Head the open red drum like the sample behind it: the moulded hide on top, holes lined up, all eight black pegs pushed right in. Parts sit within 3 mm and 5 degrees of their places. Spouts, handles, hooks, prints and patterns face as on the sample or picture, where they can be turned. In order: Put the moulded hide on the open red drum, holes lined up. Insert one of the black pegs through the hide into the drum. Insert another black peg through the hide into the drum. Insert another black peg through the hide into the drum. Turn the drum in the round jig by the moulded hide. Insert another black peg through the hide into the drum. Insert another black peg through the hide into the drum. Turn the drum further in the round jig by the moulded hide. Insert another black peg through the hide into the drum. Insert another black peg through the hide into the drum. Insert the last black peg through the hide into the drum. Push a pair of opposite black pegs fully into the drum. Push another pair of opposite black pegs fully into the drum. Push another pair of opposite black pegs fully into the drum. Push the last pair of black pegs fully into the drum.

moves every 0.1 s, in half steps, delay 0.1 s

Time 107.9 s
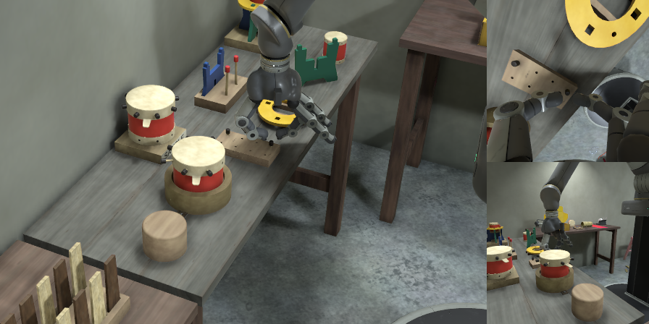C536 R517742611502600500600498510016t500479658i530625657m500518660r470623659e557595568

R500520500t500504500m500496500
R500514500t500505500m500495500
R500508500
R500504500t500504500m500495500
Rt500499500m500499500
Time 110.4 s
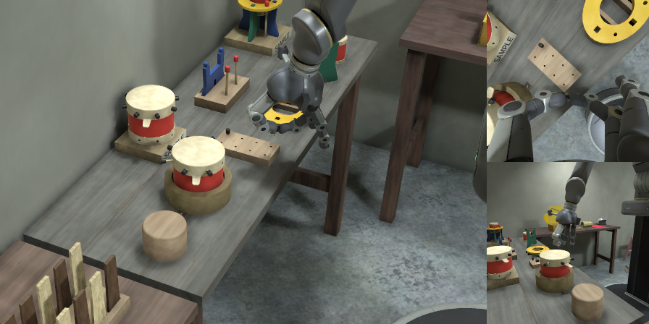C536 R519729600472593523593521530004t500485657i530594676m500512660r470600674e574575559

R495476456532482527500t500511494m500481488r500497501
R492480458533484525500t500511494m500480488r500496501
R487484459533484525500r500497501
R483490459535484524500
R481494460535486524500r500499501
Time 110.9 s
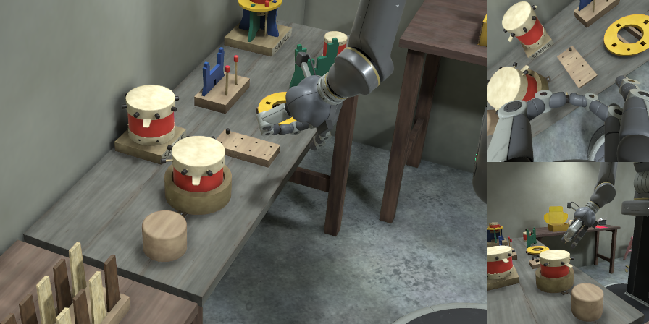C536 R517723589445573542580530553003t500485657i530595676m500512660r470596676e570576554

R476500459537484523500
R473504458538484521500
R469506460540484520500
R463512457543482521500
R456518454545480522500
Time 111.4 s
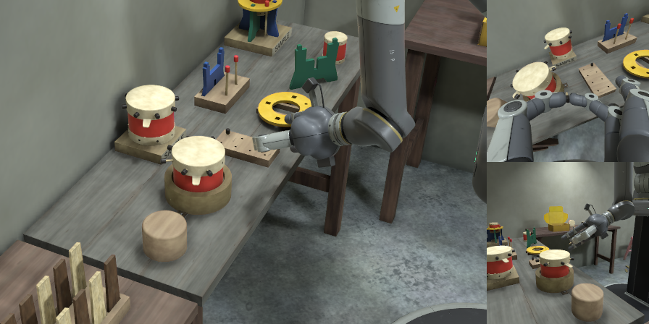C536 R510722578426543552564522574003t500485657i530595676m500512660r470595676e548597543

R456522457546480519500
R458524460542482517500
R466522469532486511500
R476516479521490508500
R488508491512494505500
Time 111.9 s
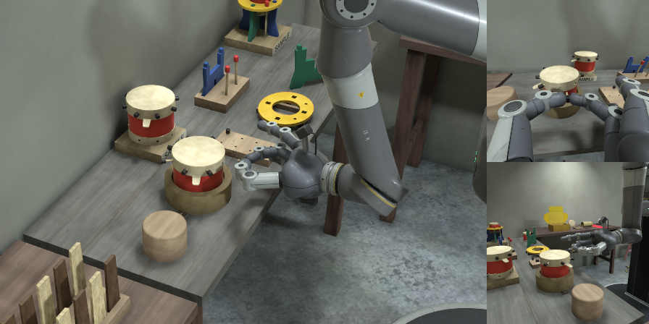C536 R500726567413513548549501587003t500485657i530595676m500512660r470595676e536623529

R495504499
hold
hold
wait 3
R498500501
R497500502501500502500
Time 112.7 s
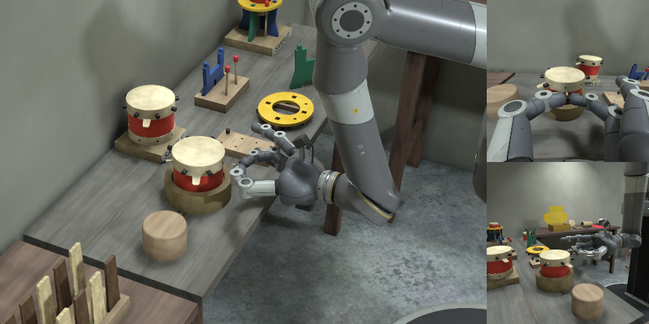C536 R499727566412511547547499588003t500485657i530595676m500512660r470595676e536624528

R490500503
R487502505499502503500
R483502507499502503500
R483502507501500502500
R483502507
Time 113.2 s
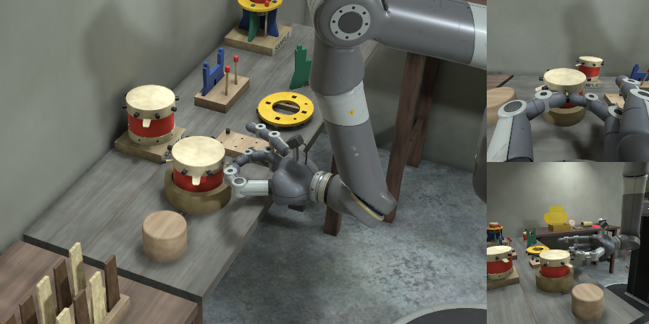C536 R495727567413508548548500588003t500485657i530595676m500512660r470595676e535625529

R487502505
R491500505
R495500503
R497500502
hold
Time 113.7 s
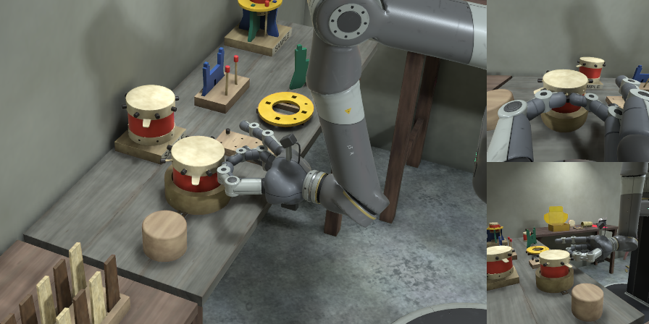C536 R493728568412508548548499588003t500485657i530595676m500512659r470595676e535625530

hold
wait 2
R498500501
R497500502
R495500503
R495500503
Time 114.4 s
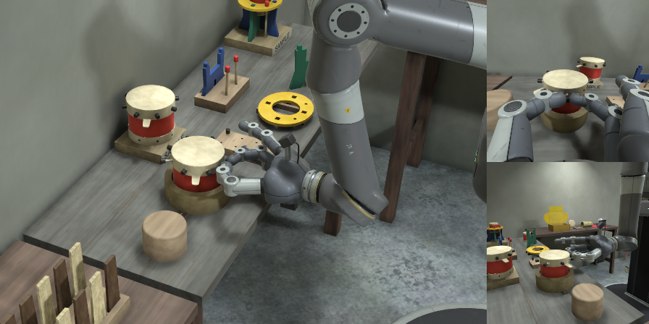C536 R492728569412508548548499588003t500485657i530595676m500512659r470595676e535625530

hold
R500498500m500480487
R503498501
R504500500t500508496m500484491
R504500500t500503499m500494497
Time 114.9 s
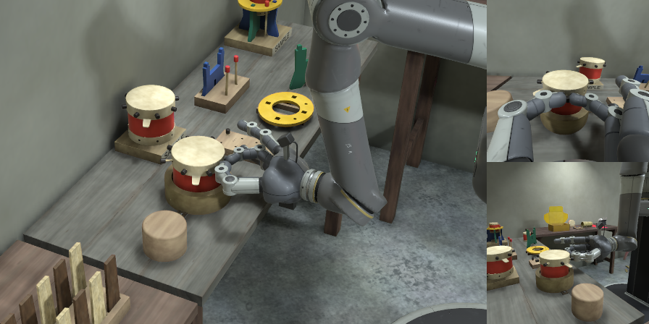C536 R492728569412508548548499588003t500485657i530595676m500512659r470595676e535625530

R504500500t500499500m500501500
Rt500498500m500502500
Rt500497499m500503499
Rt500496499m500503499
hold
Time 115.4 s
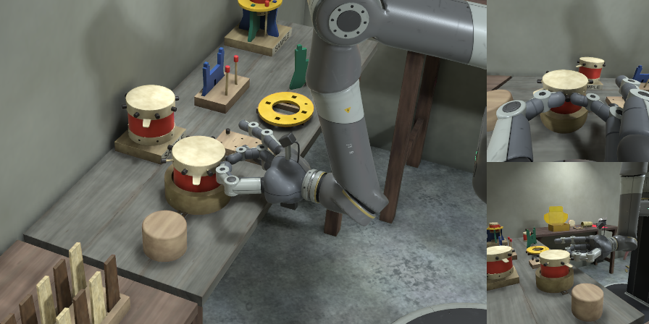C536 R493728569412508548548499588009t500482657i530595676m500515660r470595676e535625530

Rt500498500i500506497m500503500r500505497
Rt500499501i500516492r500517491
R503500498i500517491r500520488
R507498496i500516490r500516490
R512496493i500515489r500514489
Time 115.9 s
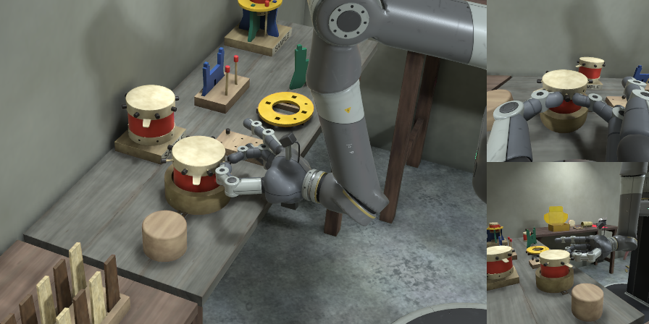C536 R493728569413508548548499588015t500480657i530609669m500518660r470611668e535625529

R518496492502500499500i500513490r500511491
R524496490505500492500r500509493
R527496491508498486500i500505496
R526496496513496474500
R524498505517496462500
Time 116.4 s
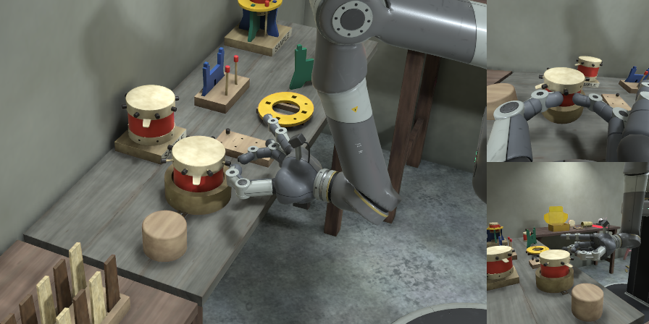C536 R499727567413513547546491588015t500480658i530624657m500518660r470625657e537620528

R523498512518496452500
R522498517517494446500
R517500525511492445500
R513502530508494447500
R509504532504494449500e558416535
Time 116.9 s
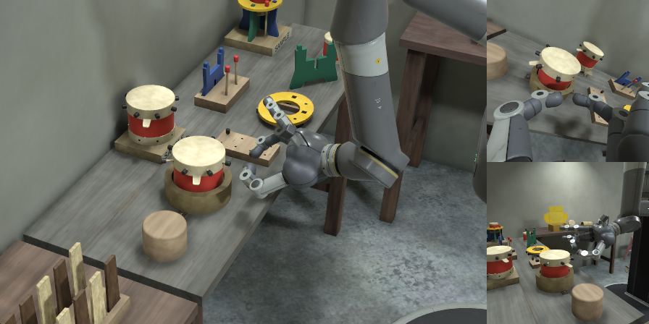C536 R505727572423544547529459586015t500480658i530625657m500518660r470625657e548597532

R505506536501494451500
R501508546498492453500
R498508548493490453500
R495510550490490455500
R491512556487490459500
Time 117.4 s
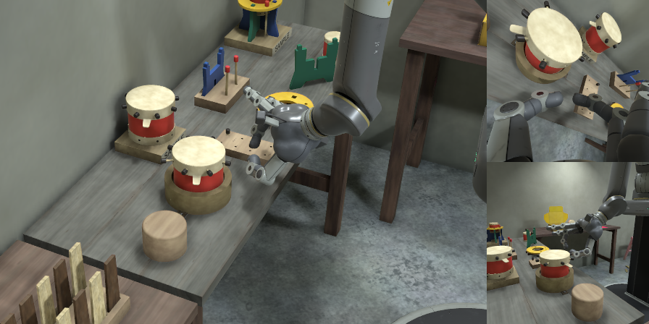C536 R505730583446573542501451587015t500480658i530625657m500518660r470625657e560583541

R487512561485488460500
R486514566483486459500
R482516571481484460500
R480518577480480463500
R477520579479478464500
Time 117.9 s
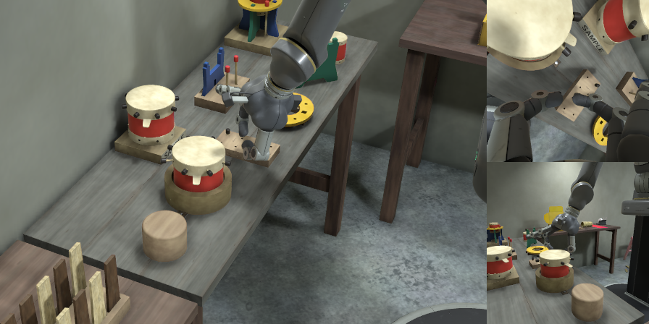C536 R500734601473593525472468591015t500480658i530625657m500518660r470624657e559586556

R475520580478478467500
R475518575479478473500
R477516567481480479500
R484510547485486486500
R490506527491492493500
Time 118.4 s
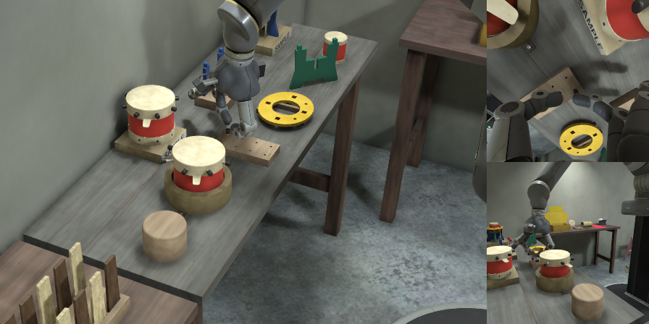C536 R494740621497600504449495586015t500480658i530625657m500518660r470624657e554604576

R496502509496496498500
hold
R500500500
hold
hold
hold
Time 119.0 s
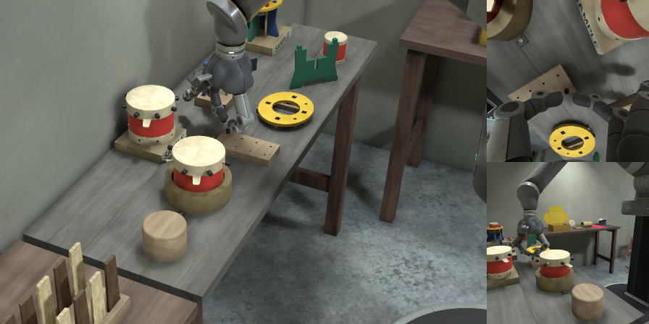C536 R493740623499600501446499584015t500480658i530625657m500518660r470624657e554606578

hold
R500502500
R498508501
R498514501
R499518498
R499520498
R499520498t500504500m500496500
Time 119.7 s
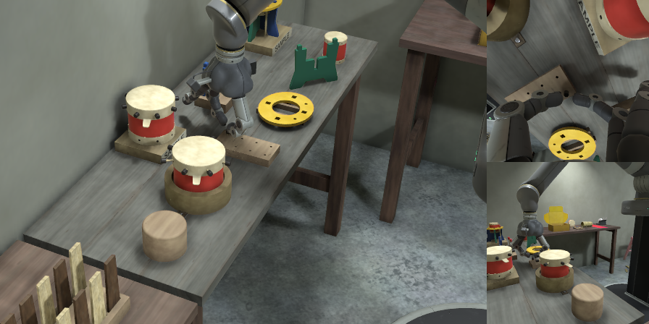C536 R493743622499600501446499584015t500480658i530625657m500518660r470624657e553609578

R500516500t500505500
R502510499m500496500
Rt500504500m500495500
Rt500498500m500500501
Rt500501499i500499501m500496498r500498502
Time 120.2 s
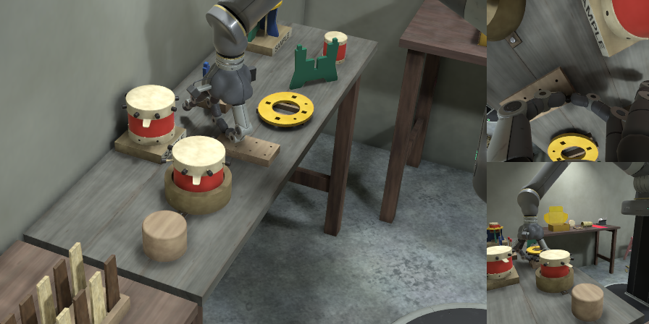C536 R493746622499600501446499584007t500484658i530625657m500514660r470624657e552610579

Rt500504497i500495504m500492495r500494505
R500502500t500507496i500491508m500489493r500493506
Rm500490495r500493506
Rt500507497i500492506m500490495r500492506
Rt500504499i500492506m500494498r500492506
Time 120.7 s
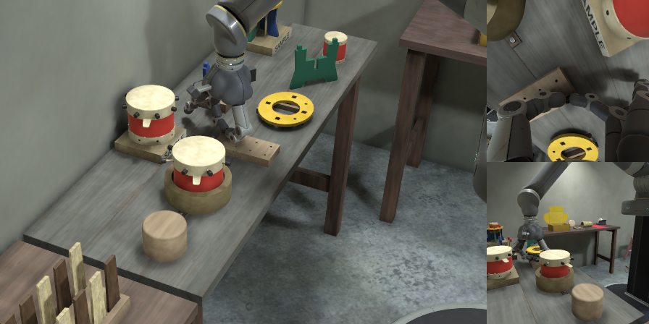C536 R493747622499600501446499584004t500484656i530617664m500512658r470618663e552610579

Rt500503499i500492506m500495498r500492506
R500496500t500504498i500492505m500493497r500492505
R500492500i500495503
R500484500t500505498i500498501m500492496r500497502
R500478500i500496502r500496502
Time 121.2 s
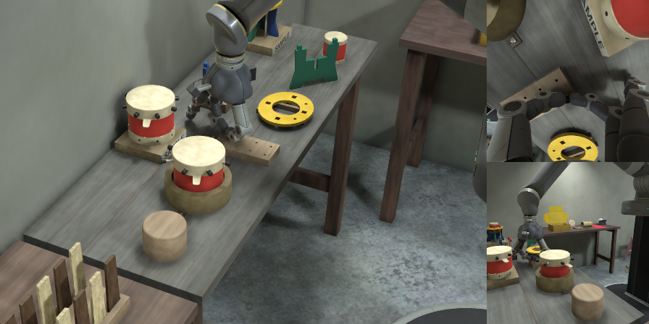C536 R493745622499600501446499584004t500485657i530606671m500512659r470606671e553609579

R501476497503500501500r500495503
R503476494505502504500r500497502
R509476481512504512500i500496502r500497501
R517476469518506522500
R521476457522506529500t500506497i500496502m500490495r500499500
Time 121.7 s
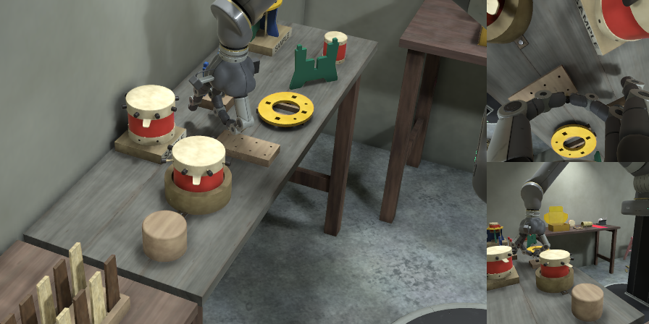C536 R494739620492599507448490585004t500485657i530601674m500512659r470601674e557597573

R524478453523506531500t500505498i500496502m500491496r500497501
R524478453524506532500r500496502
R522478455522502533500
R520480456520500534500t500506497i500498500m500490495r500496502
R520482456518498534500
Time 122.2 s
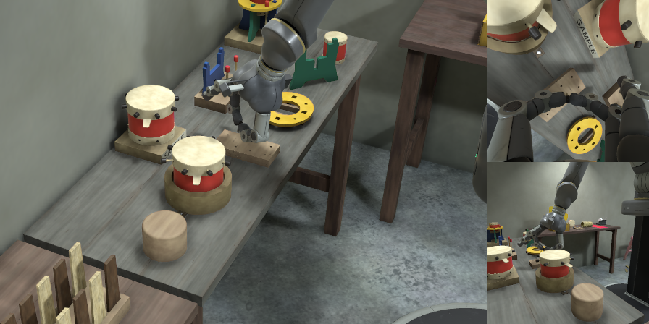C536 R500732608462588528461458582004t500485657i530597676m500512659r470597676e565583562

R517482455514494536500t500507496i500498500m500489494
R516484456511492538500t500508496m500487493
R514486457506488538500t500509495m500485491
R510486457502484538500t500510494m500483490
R507490461495482538500t500511494m500481489
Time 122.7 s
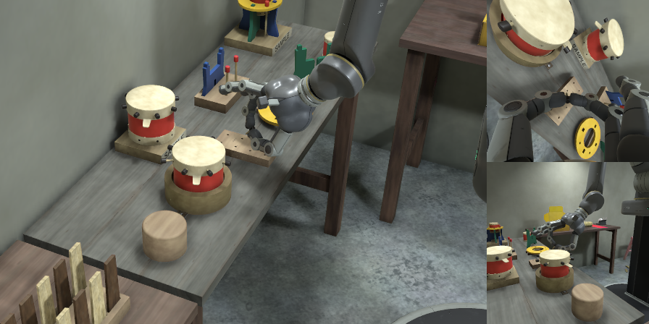C536 R505727595433567532474439575003t500485657i530595676m500512659r470595676e569584571

R503492466487482538500
R499496470479480536500t500512494
R496498474474478534500
R492502482465478535500
R487506487457478533500
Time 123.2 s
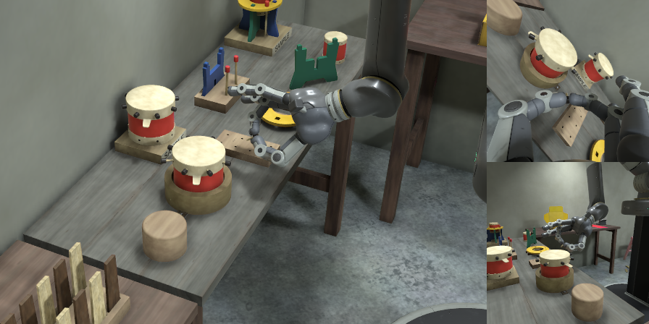C536 R505724586411545508480446581002t500486657i530595676m500512659r470595676e574597594

R485510490450480530500e537580585
R483512494445482528500e532588578
R482514497444484524500
R484516500450488518500
R488514503463492512500
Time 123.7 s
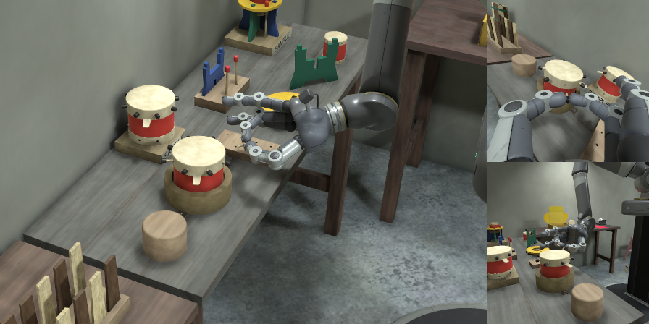C536 R501726582404519478475485596002t500486657i530595676m500512659r470595676e582618614

R490508503477496509500
Rt500510495i500499501m500483490r500499500
Rt500507497i500498501m500488494r500498501
R500502500500500500500t500505498m500491496
Ri500499500r500499500
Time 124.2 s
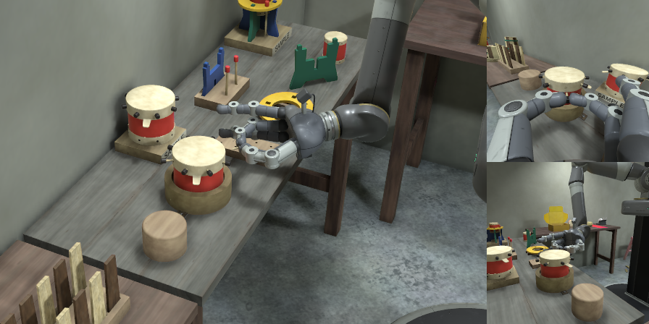C536 R499727582404510473473498596003t500485657i530594676m500512660r470594677e584624617

Rm500491495r500500499
Ri500501500r500501499
hold
hold
R498500501
R495500499498502501500
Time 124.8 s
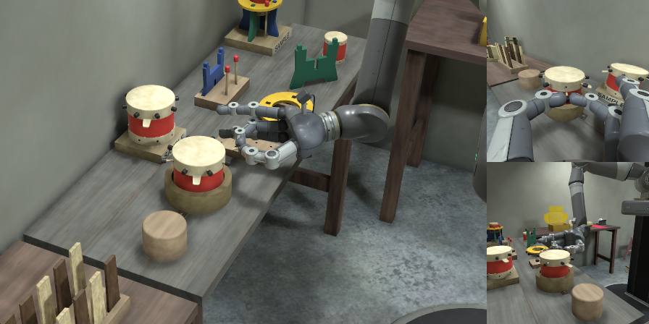C536 R499727582404510473473498596004t500485658i530594677m500512660r470594676e584624617

R491500496
R488500495499502503500
R484500496498502504500
R483502494
R484502493
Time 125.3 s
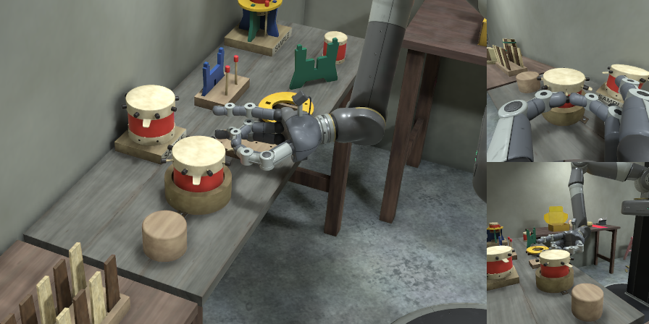C536 R496727581404508475475500597004t500485658i530594677m500512660r470594676e583627617

R485500495
R489500497
R495500499
R497500499
hold
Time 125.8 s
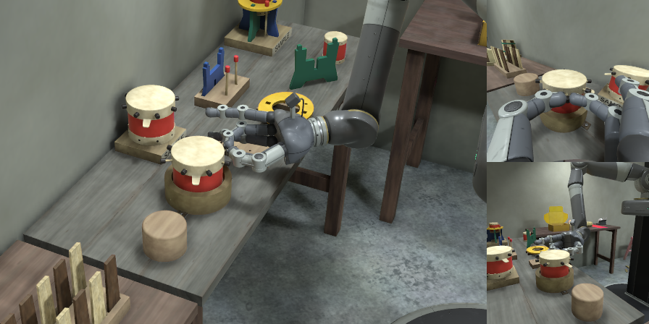C536 R493728580404508475475500597004t500485658i530594677m500512660r470594676e582628617

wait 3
R497500499
R496500498
R494500497
R494500497t500504498m500493496
R497500499t500501500m500497499
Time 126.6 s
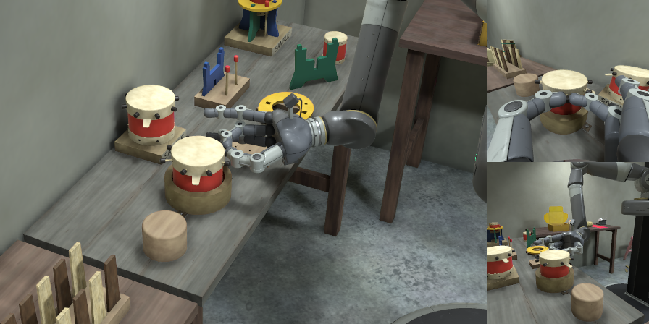C536 R492728580404508475475500597004t500485658i530594677m500512660r470594676e581628616

Rt500499500m500501500
Rt500498500m500502500
Rt500497500m500503500
Rt500495500m500504500
Rt500495500i500515492m500505500r500514493
Ri500517491m500503500r500517491
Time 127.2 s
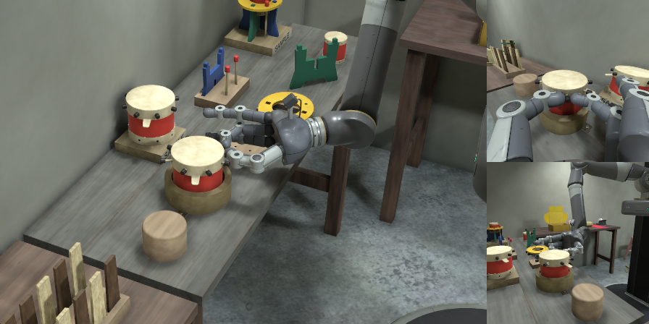C536 R492728580404508475475500597012t500481658i530594677m500516661r470594676e581628616

R502500499t500498500i500521487r500521488
R505500501i500516489r500518488
R509498504t500501500i500514490r500514490
R515496505i500510493m500500499r500509493
R520494507502500499500t500501500e506488499
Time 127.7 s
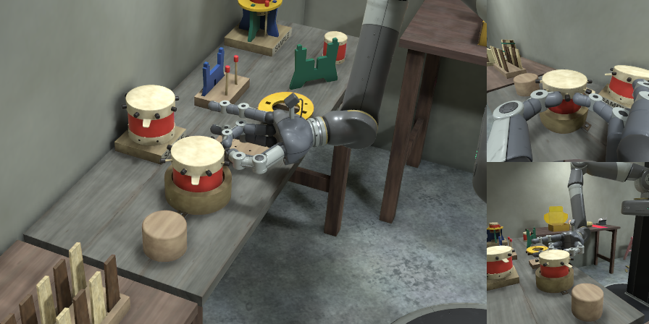C536 R493727580404508475475500597016t500479658i530621660m500519661r470621660e582627617

R525492504509500495500i500502498r500502498e501468490
R526488496516500488500e500446481
R525478487529502478500i500502498r500501499e510412471
R523472480541504467500t500495500m500504500e519382454
R521472476542502461500t500487501i500504496m500513500e510374431
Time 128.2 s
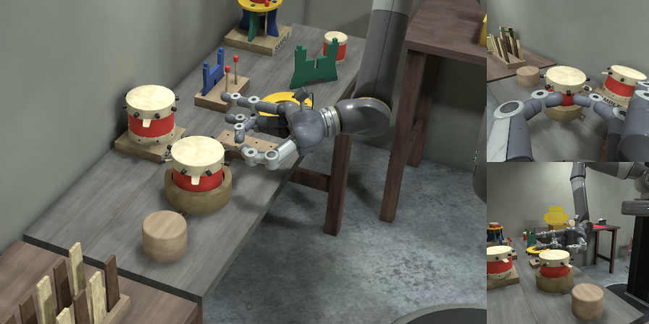C536 R500724580405524479475485596016t500480658i530622659m500519660r470624657e585608610

R516474476538500461500t500482504m500521508
R512476477536500462500t500480513m500525518
R508478479535500461500t500471517m500522515
R503478482533502457500t500469514m500522509
R498478485531502458500t500468507m500528503
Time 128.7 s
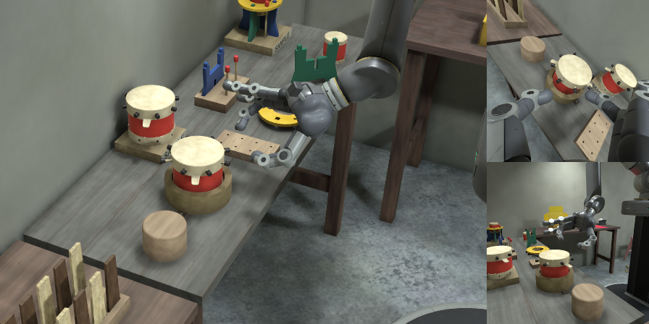C536 R505718574420560495466462586072t500452672i530622659m500548676r470624657e583578579

R494482485524500462500t500471502m500531502
R491484489520498463500t500470500m500531501
R486486492518498464500t500480499m500521500
R482488492514496464500t500487499
R477492493511494463500
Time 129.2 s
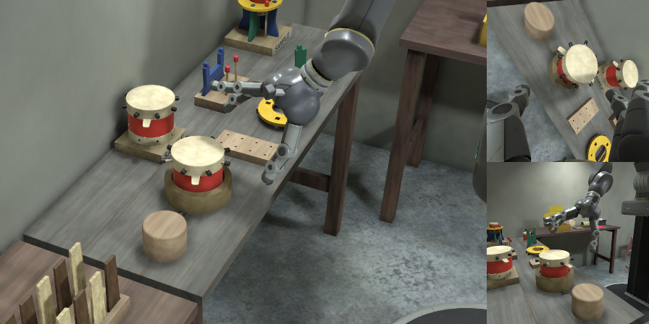C536 R504715571445583509450459576152t500410677i530622659m500589678r470624657e583568554

R469492499510490462500
R461494500509486460500
R451500508505480457500
R444504512499476459500
R442508516495472464500
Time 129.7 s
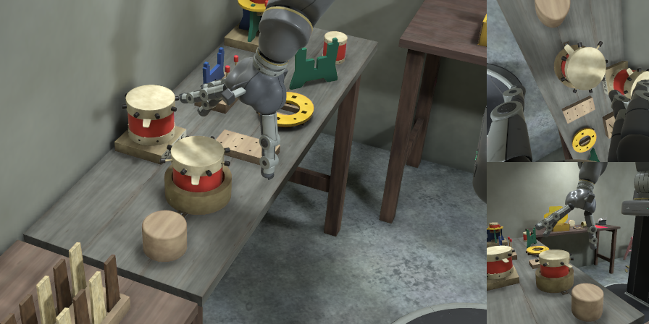C536 R494714571478597511427476564152t500407676i530622659m500591678r470624657e572574549

R439510515492468470500
R446514515489470478500
R455518515491476485500
R471522510495484491500
R484526505498492497500
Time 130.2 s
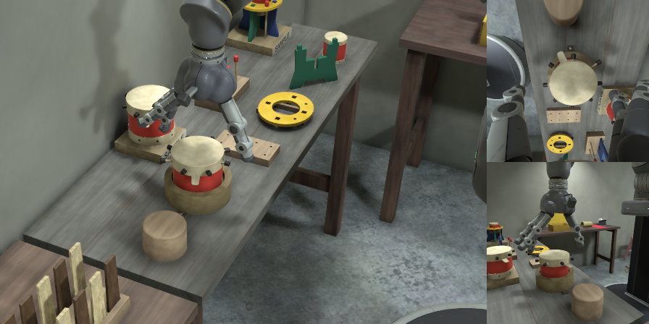C536 R480717574500600501410499543152t500407676i530622659m500591678r470624657e557590559

R497530502
R500530500498500501500
R500524500
R500516500
R502510499
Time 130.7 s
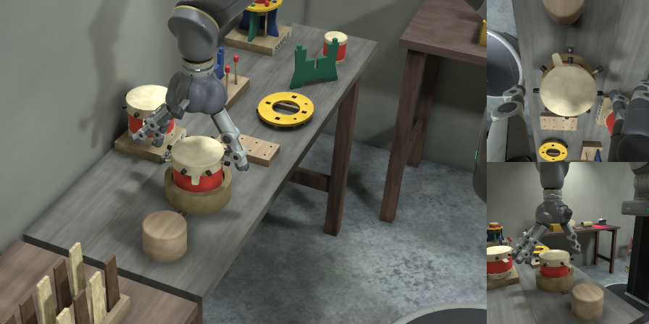C536 R479725575501600499409501541152t500407676i530622659m500591678r470624657e554594560

hold
hold
hold
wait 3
R497500502500494500500
R494498501500490500500t500504500i500503497m500496500
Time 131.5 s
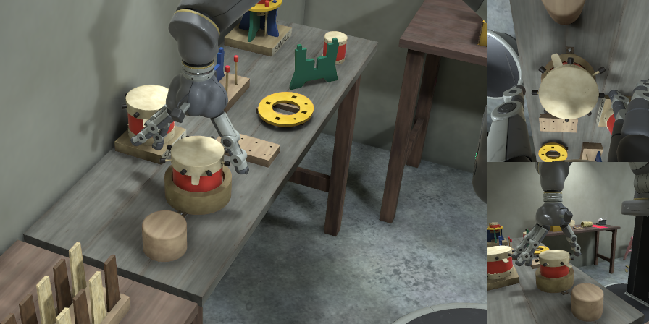C536 R479726574501600500408501540152t500407676i530622659m500591678r470624657e554594561

R496498500500494500500t500512500m500488500
hold
R500498500t500510499m500490499
Rt500508499m500490499
Rt500496500m500489500
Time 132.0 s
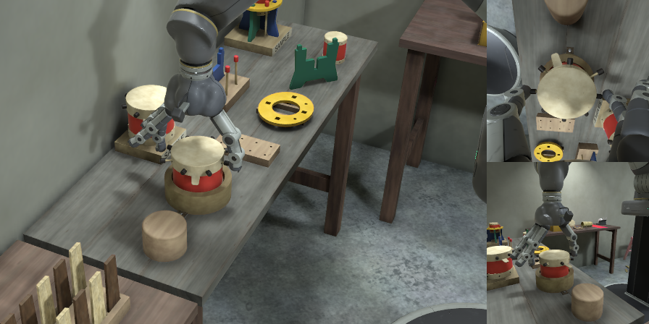C536 R478725574501600500407501537132t500420676i530621660m500575678r470624657e554595561

Rt500497500m500499500
Rt500501501i500502498m500498501r500498501
Rt500512502i500499501m500487502r500494505
Rt500517503i500495504m500477502r500493506
Rt500515502i500493506r500492506
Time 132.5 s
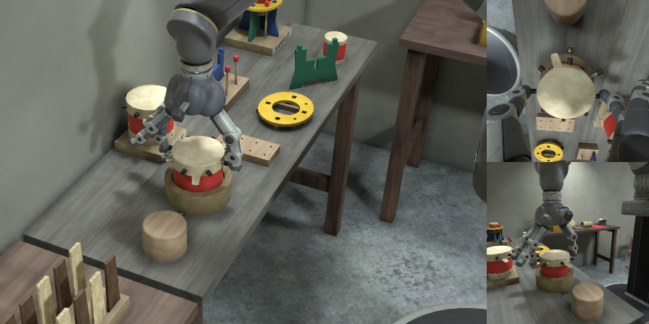C536 R478725575501600500407501537120t500423677i530619662m500566679r470620661e554595561

Rt500514501i500492506m500482500r500492506
Ri500492506m500482500r500492506
Rt500513501i500493505m500481500r500492505
Rr500492505
Ri500498501r500492505
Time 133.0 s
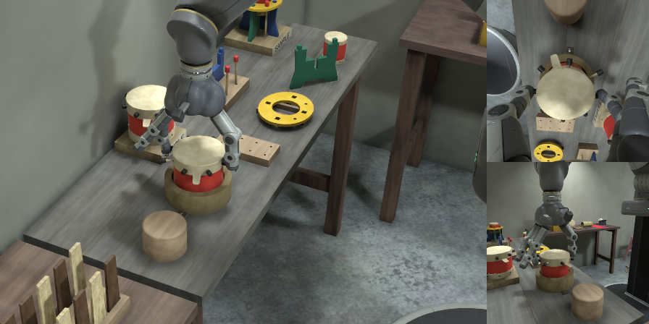C536 R478725575500600500407501537118t500425677i530609670m500566679r470608669e554595561

Rr500492505
Ri500499500r500492505
Ri500496502r500493503
Ri500495503r500496502
Ri500494503r500497501
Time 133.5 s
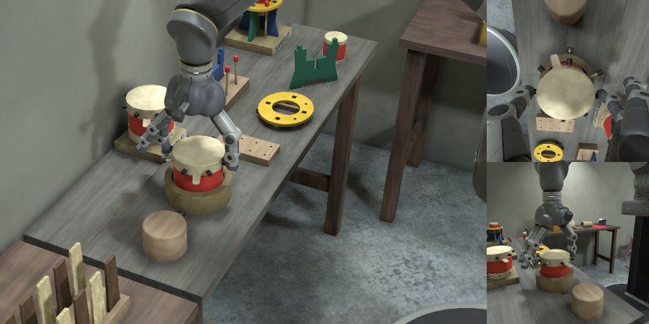C536 R478725575500600500407501537118t500425677i530605672m500566679r470597675e554595561

Rt500508501i500497501m500487500
R500500500t500501500i500502499m500497500r500501500
Rt500499500m500501500
Rt500498500i500504498m500502500
Rt500497501m500503501
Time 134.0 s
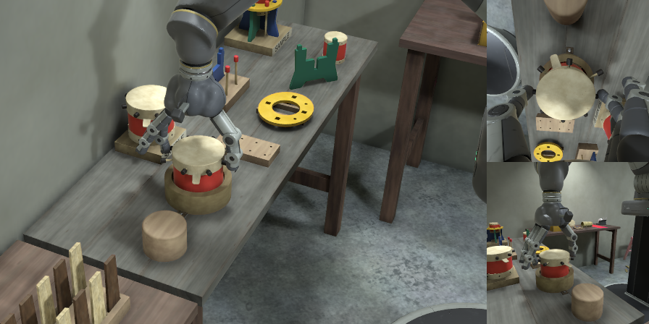C536 R478726575500600500407500537122t500423676i530605672m500568679r470598675e554595561

Rt500496500i500503498m500506500r500503498
R500500500500502500500t500488500i500511493m500516500r500514492
R500500500500514500500t500486499i500514490m500519499r500520487
R500500500500532500500t500490500i500513491m500516499r500519486
R500500500500558500500t500495500r500513489
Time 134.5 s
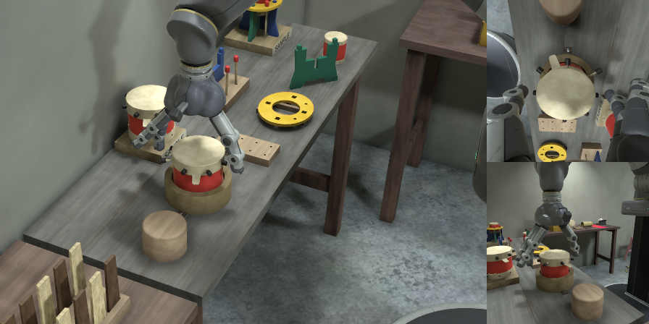C536 R478726575500600500413501549152t500409676i530617664m500588679r470615665e554595560

R501500502500574500500i500505496r500509493
R503500501502578499500i500505495
R502500499502572499500i500504496
R500500500500548500500i500503497
R501500502500526500500t500506500m500494500r500500499
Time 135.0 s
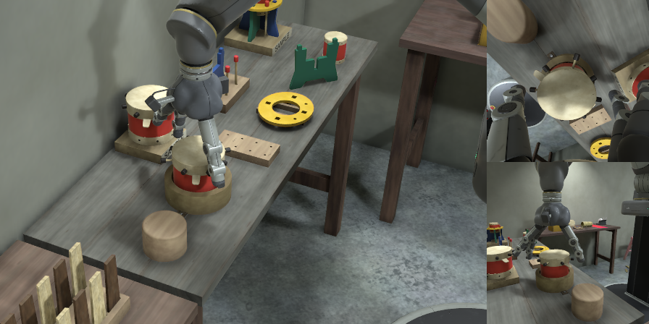C536 R478726575501600500460500591152t500407676i530624658m500590678r470624658e552594553

R501498502500510500500t500512500m500488500
hold
Rt500510499m500490499
Rm500490499
Rt500495500m500489500
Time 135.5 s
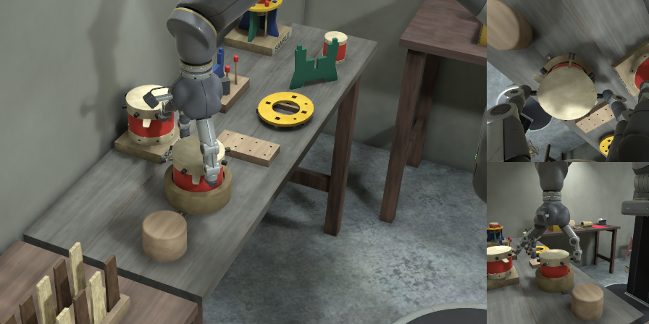C536 R478725575501600500464500593132t500420676i530624657m500576678r470619662e552594553

Rt500498501i500500501m500499501r500505496
Rt500504502i500495504m500495502r500502498
Rt500512503i500493506m500487503r500498501
Rt500518502i500490508m500478501r500494505
Ri500493505r500493505
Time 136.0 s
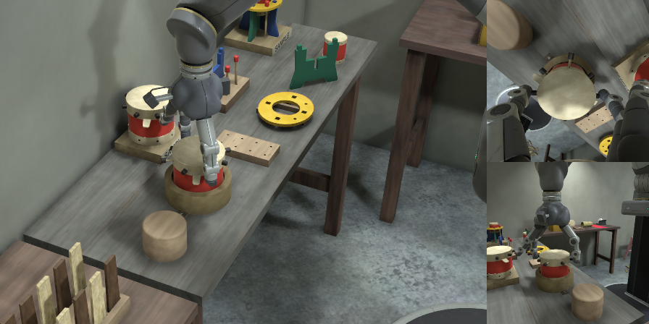C536 R478725575501600500464500593119t500424678i530615665m500566680r470615665e552594553

Ri500495503m500483500r500495503
Rt500511501i500498501m500482500r500496503
Rt500511501i500501499m500481500r500493504
Ri500503498r500493504
Rr500496502
